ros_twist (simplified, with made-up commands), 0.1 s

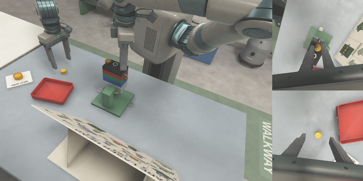R 498 -212 924, 0 0 -100, 98 22 0, 80. L 411 129 1069, 0 0 -100, 64 77 0, 22. Camera 791 496 1495, -54 -41 -73, -68 73 9

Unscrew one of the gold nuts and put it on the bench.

right_twist: {linear: {x: -0.040, y: 0.019, z: 0.101}, angular: {x: 0.00, y: -0.02, z: -0.62}}
right_gripper: {position: 0.100}
left_twist: {linear: {x: 0.000, y: 0.000, z: 0.000}, angular: {x: 0.01, y: -0.02, z: 2.08}}
left_gripper: {position: 0.000}
